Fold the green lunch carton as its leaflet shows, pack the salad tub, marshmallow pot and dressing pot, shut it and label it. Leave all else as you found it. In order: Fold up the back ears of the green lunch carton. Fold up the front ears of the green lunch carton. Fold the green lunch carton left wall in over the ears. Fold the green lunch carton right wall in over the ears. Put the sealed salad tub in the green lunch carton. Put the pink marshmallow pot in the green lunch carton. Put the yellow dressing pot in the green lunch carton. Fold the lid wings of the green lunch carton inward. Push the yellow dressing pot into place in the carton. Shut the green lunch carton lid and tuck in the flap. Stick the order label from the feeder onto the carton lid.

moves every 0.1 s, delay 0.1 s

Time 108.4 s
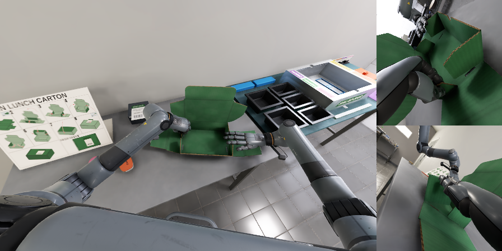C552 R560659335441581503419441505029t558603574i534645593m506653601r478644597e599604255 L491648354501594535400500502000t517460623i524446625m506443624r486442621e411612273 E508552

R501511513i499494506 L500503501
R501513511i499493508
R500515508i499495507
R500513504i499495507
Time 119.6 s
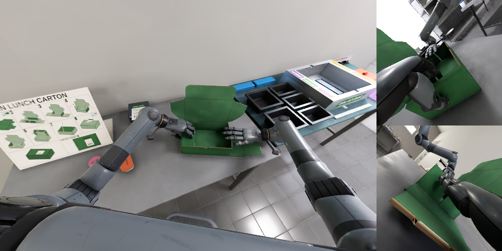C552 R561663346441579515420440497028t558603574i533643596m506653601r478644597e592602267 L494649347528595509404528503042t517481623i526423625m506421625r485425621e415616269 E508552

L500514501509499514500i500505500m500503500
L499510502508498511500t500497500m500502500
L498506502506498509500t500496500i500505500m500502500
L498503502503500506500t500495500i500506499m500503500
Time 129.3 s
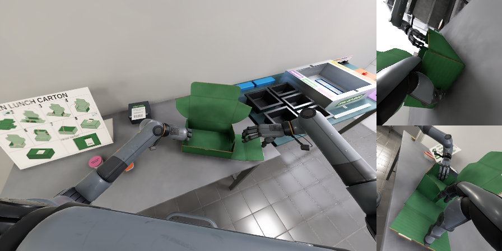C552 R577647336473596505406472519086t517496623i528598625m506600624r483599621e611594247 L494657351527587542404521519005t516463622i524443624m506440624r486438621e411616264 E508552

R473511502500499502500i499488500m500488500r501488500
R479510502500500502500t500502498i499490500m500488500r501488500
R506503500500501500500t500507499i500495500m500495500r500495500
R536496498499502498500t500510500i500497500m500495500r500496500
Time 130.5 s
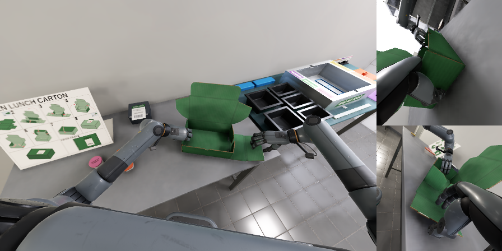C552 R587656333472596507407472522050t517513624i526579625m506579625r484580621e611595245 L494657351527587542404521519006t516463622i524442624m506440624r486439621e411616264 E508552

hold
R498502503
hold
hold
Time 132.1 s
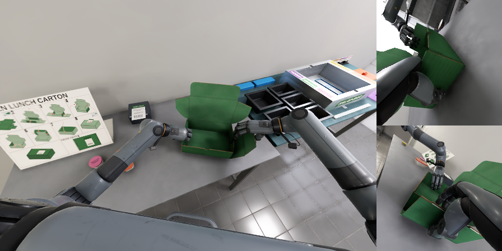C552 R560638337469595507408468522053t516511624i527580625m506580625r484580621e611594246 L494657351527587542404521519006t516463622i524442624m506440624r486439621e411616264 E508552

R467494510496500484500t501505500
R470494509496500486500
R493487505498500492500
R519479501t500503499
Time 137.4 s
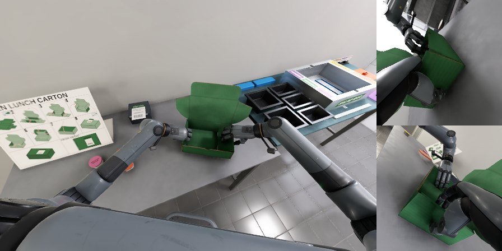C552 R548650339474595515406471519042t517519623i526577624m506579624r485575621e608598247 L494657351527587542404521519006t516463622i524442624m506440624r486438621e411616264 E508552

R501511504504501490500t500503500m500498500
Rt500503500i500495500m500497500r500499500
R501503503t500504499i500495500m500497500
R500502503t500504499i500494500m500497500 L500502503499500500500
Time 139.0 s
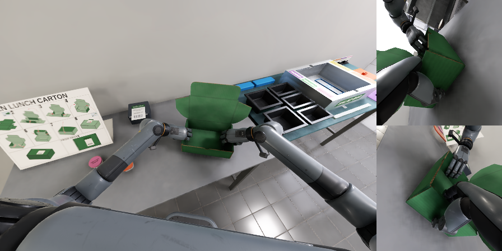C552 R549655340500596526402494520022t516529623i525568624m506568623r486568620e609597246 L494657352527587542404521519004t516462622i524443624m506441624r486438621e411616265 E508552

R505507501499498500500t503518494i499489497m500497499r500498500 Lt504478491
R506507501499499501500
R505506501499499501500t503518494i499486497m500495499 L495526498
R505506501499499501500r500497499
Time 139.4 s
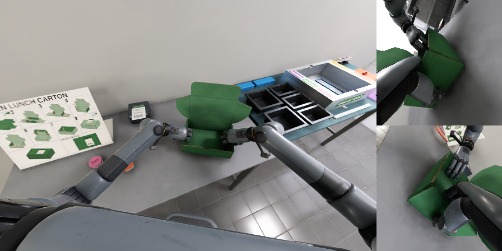C552 R550655339499596527402493518020t517532622i525568624m506568623r486567621e610597245 L494657351527587542404521518004t516462622i524443624m506440624r486438621e411616264 E508552

R505505501500499502500t503518494i499485496
R504505501500499502500t503519493i499483495m500493498r500496499
R504505502499499502500
R504505502499500501500
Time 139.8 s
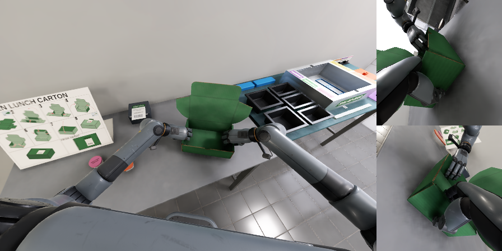C552 R551655339494596528402489517020t517533622i526569625m506569624r486567621e610597244 L494657351527587542404521518004t516462622i524442624m506440624r486438621e411616264 E508552

R504505501500500501500
R504505501500500501500
R504505502499499501500
R504504502499499501500
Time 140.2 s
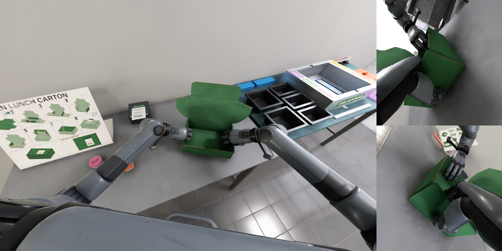C552 R551655339491595529402486516019t517533622i526569625m506569624r486567621e610597243 L494657351527587542404521518004t516462622i524442624m506440624r486438621e411616264 E508552

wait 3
Rt502517494
hold
hold
R503503502500500502500 L495524498
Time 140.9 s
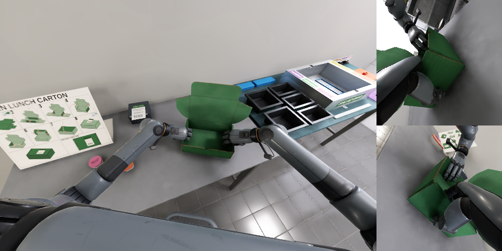C552 R551655339489595528402484515019t517534622i526569625m506569624r486567621e610597244 L494657351527587542404521518004t516462622i524442624m506440624r486438621e411616264 E508552

R503501502501500505500 L495522498
R503500502501499506500
R503499502501498506500t503518494i499482495m500491497r500495499
R502499502501499505500
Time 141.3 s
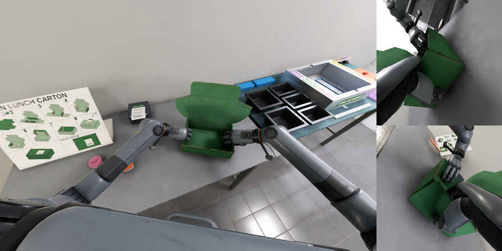C552 R551654339482594530404477514015t517535621i525567624m506567624r486567621e609598242 L494657351527587542404521519004t516462622i524442624m506440624r486438621e411616264 E508552

R501499502500499503500
R500500502500499502500i499485495m500493497r500495499
R500500502500500501500
hold
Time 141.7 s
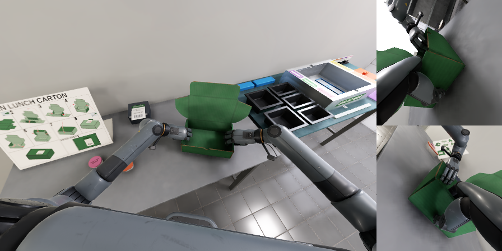C552 R552654339478593530404473512009t517537621i525562624m506563623r486564621e609598242 L494657351528586542404521519004t516462622i524442624m506440624r486438621e411615264 E508552

Rt502516494i499488496m500495498r500496499
R499501502m500495499r500496499
R500501502499501497500
R501501502498502494500t503516494r500496499
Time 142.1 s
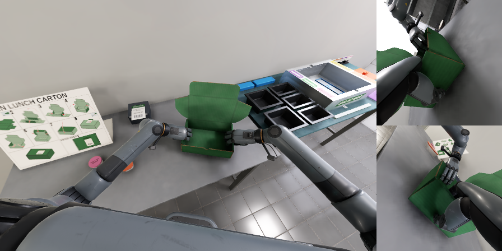C552 R552654339479593530404474513006t517538621i525560623m506561622r486563620e609598241 L494657351528586542404522519004t516462622i524442624m506440624r486438621e411615264 E508552

R502501502499501495500t503516494i499489496m500495498
hold
hold
R501505503503500499500i499488496m500494498r500495498
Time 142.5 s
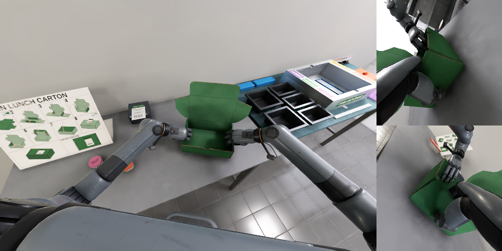C552 R552654338484594529403479514005t517539621i525560623m506561623r486562620e610597242 L494657351528586542404522519004t516462622i525442624m506440624r486438621e411615264 E508552

R501508503506500499500
R501509503507500499500
R501510504507500499500
R501512505507500499500
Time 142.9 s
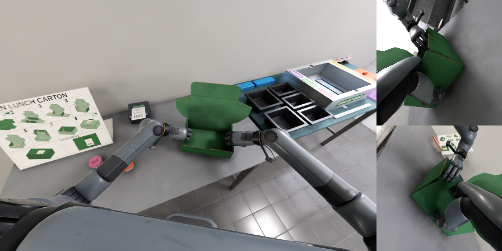C552 R552655339485592537403479512004t517540621i525559624m506561623r486562620e610598240 L494657351527587542404520518004t516462622i524442624m506440624r486438621e411616264 E508552

R501514505507501499500
R501516505507501498500
R501517505506500498500
R500515505503500499500
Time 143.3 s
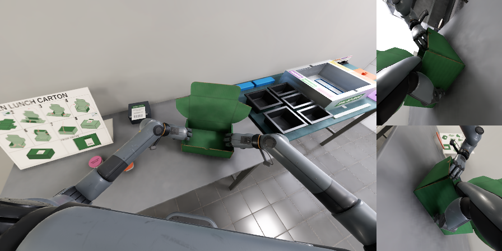C552 R552657340487587548403480510004t517540621i525559624m506561623r486562620e609600237 L494657352526587542404520518004t516462622i524442624m506440624r486438621e411616265 E508552

Rt503519493i499487496m500496499r500499500
hold
hold
R500517505t502516494i499489496
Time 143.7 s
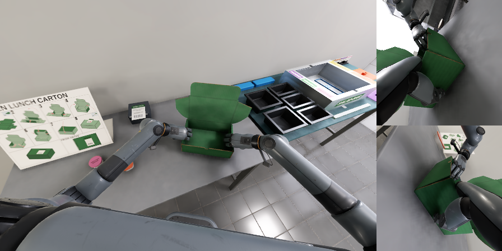C552 R552657341487586549402480510004t517540621i525559624m506561623r486563620e609600237 L494657352526587542404520518004t516462622i524442624m506440624r486438621e411616265 E508552

R500519505t502513495i499491496m500497499
R500519505t502510496i499492497m500498499r500499500
R500519505501499500500t502508498i499493498m500498500
Rt502507498i500494498m500499500
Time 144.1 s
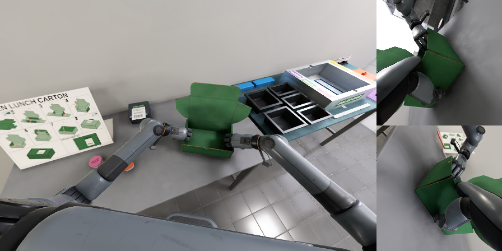C552 R552658341487586549403480510005t516539621i525559624m506561623r486563620e609600237 L494657352526587542404520518004t516462622i524442624m506440624r486438621e411616265 E508552

Rt501506498i500495498
R501517504t501505499i500497499 Lt503483493i499510496m500505498r500503499
R501514504t500502500i500499500 L496518499t501494498i500503499m500502499r500501500
R501511504t501500500i500501500m500501500r500501500 L496514499504503500500t500501500i500499500m500499500r500499500
R501507504t500499500i500501500m500502500r500502500 L496511499t500501500i500499500m500499500r500499500
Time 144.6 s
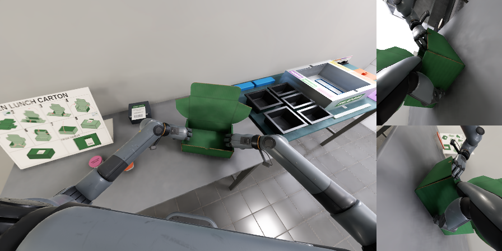C552 R552658341486586548403479509006t516537622i525559624m506561623r486562620e608600237 L494657352526587542404520518005t516462622i525442624m506440624r486438621e411616265 E508552

R501504504t500499499i500502500m500503500r500503500 L496507499504503500500t500502500i500498500m500498500r500498500
R501501504t500498499i500502500m500503500r500503500 L496503499503503499500t500502500i500498500m500497500r500497500
R500497503500500500500t500493500i501507500m500506500r499506500 L497498500502503499500t500507500i501494500m500494500r499494500
R499488501496500501500t500486502i501514501m500511501r499510500 L498489500498502500500t501513501i501487500m500489500r499491500
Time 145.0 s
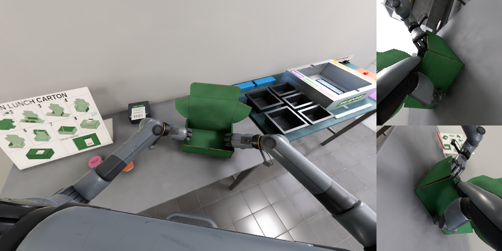C552 R552657340487586549403480509010t517536622i525562624m506564623r486565620e609600235 L494656350527587542404519521010t516465622i525439624m506438624r486436621e410615264 E508552

R499479499492500501500t500481502i502519500m500514501r499514501 L501479499493501500500t501518501i502480499m500487500r499490500
R498470495488501500500t500478501i502520500m500515501r499514501 L502469496489499503500t501520501i502480500m500486501r499485500
R499466492484502498500t500478501i502518500m500517501r499515501 L501465495486498507500t500520500i502482500m500484500r498481500
R499468495483504497500t500479500i502516500m500519500r499516500 L501467497485497509500t500520500i501484501m500482501r499484501
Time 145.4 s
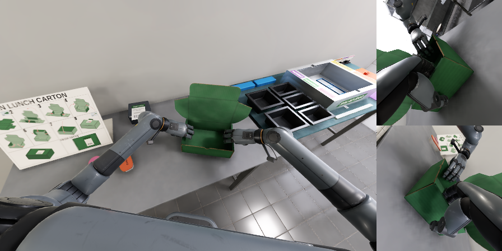C552 R552649338486591538403480512045t517518623i527580624m506578624r485579621e612596237 L494648348525591533404519520043t517481623i527420624m506424624r485424621e409613267 E508552

R501473498484504497500t501484500i501516500m500521500r498520500 L499473500486496509500t500516500m500483500r499485500e505491524
R509475498488502498500t501485499i501512500m500518500r498518499 L490480498488494507500i501493500
R518476495493501500500t500488498e510481502 L478486493491492505500m500495499
R529477490499499502500i500505499r499506499 L466493486494490503500
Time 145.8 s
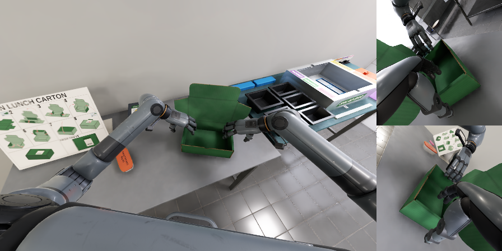C552 R554636336492598517403488520090t517495624i529601625m506602625r483601622e615588243 L491636346512598514401510511081t516502624i528405625m506404625r483404622e409608276 E508552

R537477488503497503500m500502499 L458497481497488502500
R536476492506495504500 L455499479498488501500
R531476499508494503500 L455500480498488501500
R523475508510491502500 L455501482497488502500e481495459
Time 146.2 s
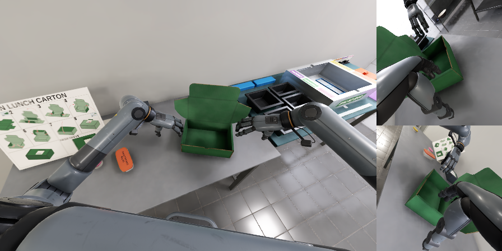C552 R568625332487597520403484516096t517487622i529605624m506607625r482607621e620581237 L474633340507599509401507493084t516504624i528403625m506403624r483403621e398607264 E508552

R515475514511490502500 L454501482497488502500
R507484511507493501500 L454500481497488501500
L455500481497488501500
L455500481498488502500
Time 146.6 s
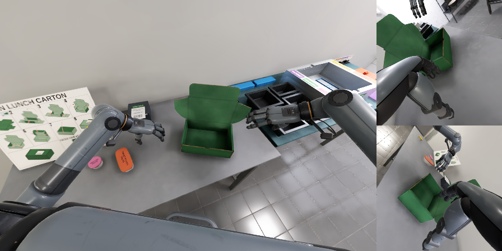C552 R575615336481593531402480501096t517487622i529605624m506607624r482607621e620580237 L454633331504600507404505474084t516504624i528403625m506403624r483403621e391603245 E508552

L455500481498488502500
L455501481497488502500e500493463
L457505482497488502500
L465520485498490501500
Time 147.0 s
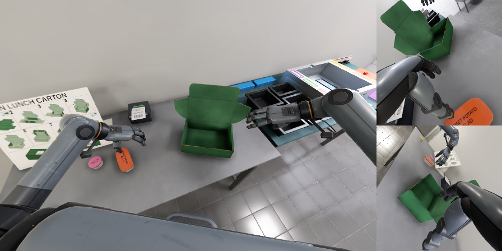C552 R575615337481593531402480501096t517487622i529605624m506607624r482607621e620580238 L434633323501600504410503457084t516504624i528403625m506403624r483403621e389599228 E508552

L474532489498493501500
L485524494
L496509498
hold
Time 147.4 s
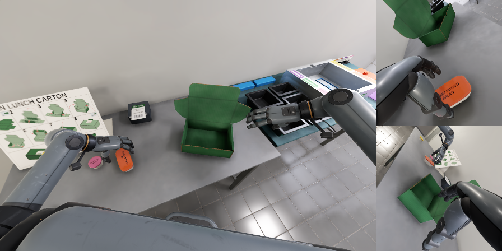C552 R575615337481593531402480501096t517487622i529605624m506607624r482607621e621580238 L422643318500600501415500447084t516504624i528403625m506403624r483403621e391599219 E508552

L501500500
R500500499501500500500
hold
R500500500
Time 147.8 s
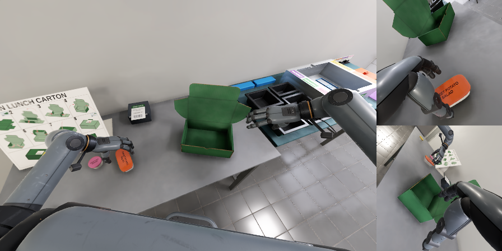C552 R575615336481593532402480501096t517487622i529605624m506607624r482607621e620580238 L422643318499600501415500447084t516504624i528403625m506403624r483403621e391599219 E508552

L500499500
hold
L500500499
hold
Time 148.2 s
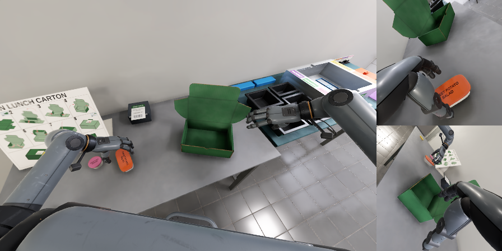C552 R575615336481593532402480501096t517487622i529605624m506607624r482607621e620580237 L422643318499600501415500447084t516504624i528403625m506403624r483403621e391598219 E508552

hold
L500500500500499500500
hold
hold
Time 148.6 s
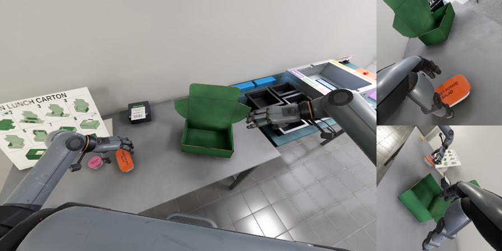C552 R575615336481593532402480501096t517487622i529605624m506607624r482607621e620580237 L422643317499600501416500446084t516504624i528403625m506403624r483403621e391598218 E508552

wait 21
L500509500t500495500i499506500m500505500r500504500
L500517500t500490500i499511500m500511500r501509500
L500520500t500488500i499512500m500512500r501511500
L500520500t500489500i499512500m500512500r501511500
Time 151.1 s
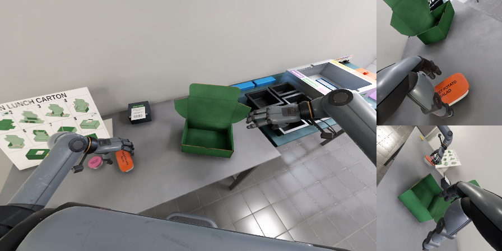C552 R575615336481593532402480501096t517487622i529605624m506607624r482607621e620580237 L422647318499600501416500446075t517499624i528409625m506407624r483407621e392599218 E508552

L500520500499501500500t500489500i499511500m500512500r501511500
L500518500t500499500i500501500m500500501r501507500
L499511500t501497500i500501500m500498500
L500504500t501493500i500501500m500497500
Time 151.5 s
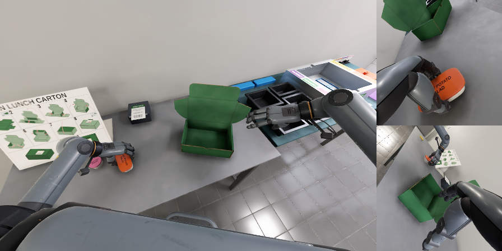C552 R575615336481593532402480501096t517487622i529605624m506607624r482607621e620580237 L422655318499600500415499447053t516490624i527420625m506420625r484420621e393601219 E508552

Lt501486499i499508499m500505499r500502499
hold
Lt500488498i499509499m500506499
Li499510499m500505499r500503500
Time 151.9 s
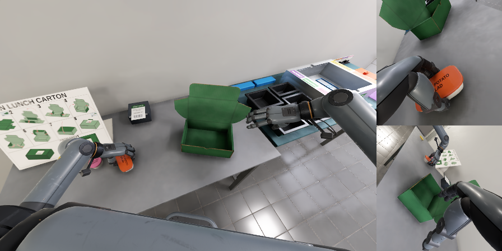C552 R575615336481593532402480501096t517487622i529605624m506607624r482607621e620580237 L422656318499600500415500447050t517486624i527420625m506419624r484420621e393601219 E508552

hold
L500497500t501488499i499509499m500504500
L500489500t501487499m500503500
L500479500
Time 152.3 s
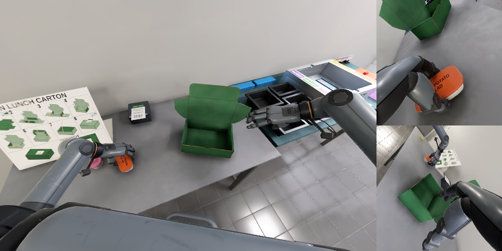C552 R575615336481593532402480501096t517487622i529605624m506607624r482607621e620580237 L422656318499600500415500447049t517486623i526421625m506421624r485421621e393601219 E508552

L500467500
L500462500
L500473500500500499500
hold
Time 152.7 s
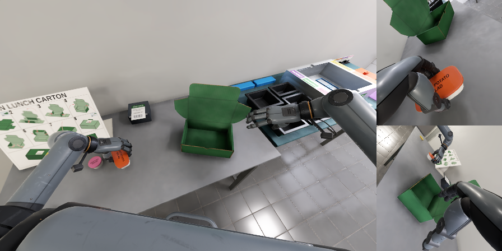C552 R575615336481593532402480501096t517487622i529605624m506607624r482607621e620580237 L422644318499600500415500447049t517486623i526421625m506421625r485421621e391598219 E508552

hold
hold
hold
hold
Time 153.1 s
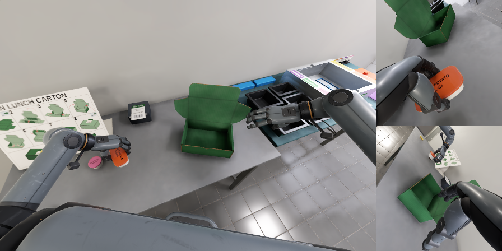C552 R575615336481593532402480501096t517487622i529605624m506607624r482607621e620580237 L422641318500600500415500447049t517486623i526421625m506421625r485421621e390598219 E508552

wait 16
Lt502487498
hold
hold
hold
L502496500
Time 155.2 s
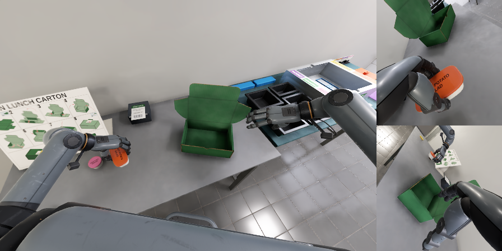C552 R575615336481593532402480501096t517487622i529605624m506607624r482607621e620580237 L422641318500600500415500447049t517486623i526421625m506421625r485421621e390598219 E508552

L510482502500502500500
L520470505500505500500
L533477509500509500500
L544492512500512500500e497507534
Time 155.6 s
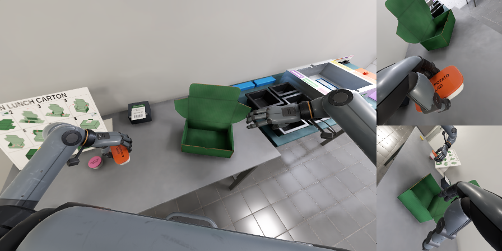C552 R575615336481593532402480501096t517487622i529605624m506607624r482607621e621580238 L426634319500600500413500450049t518486623i526421625m506421625r485421621e389597222 E508552

L548499513500514500500
L549500513500514500500
L549499513500513500500
L550499512500513499500
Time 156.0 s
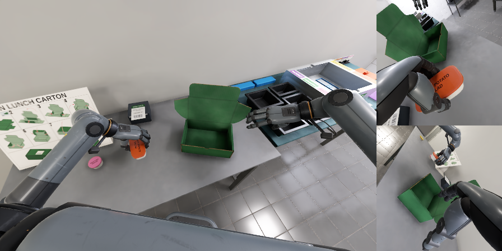C552 R575615336481593532402480501096t517487622i529605624m506607624r482607621e620580237 L446633324499600500405499468049t518486623i526421625m506421625r485421621e387600239 E508552

L550499512501514499500
L549499512501514499500e519511543
L549499512500513499500
L550499512500513499500
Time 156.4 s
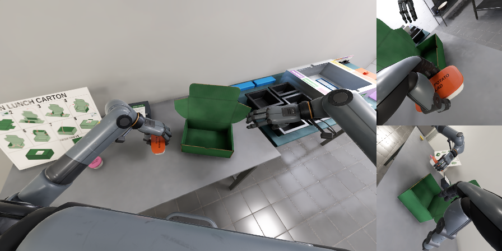C552 R575615336481593532402480501096t517487622i529605624m506607624r482607621e620580237 L468632329499600500401499489049t518486623i526421625m506421625r485421621e393603259 E508552

L549499512500513499500
L549499512500513499500
L549500512501509499500
L549500512501505499500
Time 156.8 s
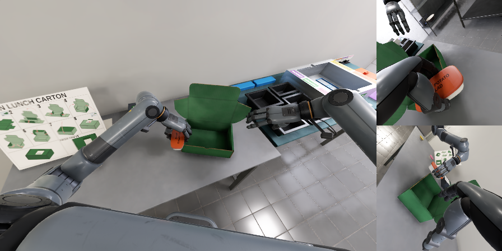C552 R575615336481593532402480501096t517487622i529605624m506607624r482607621e620580237 L490632334499600499400500509049t518486623i526421625m506421625r485421621e406605278 E508552

L549500512
L549500512
L549500512
L549500512
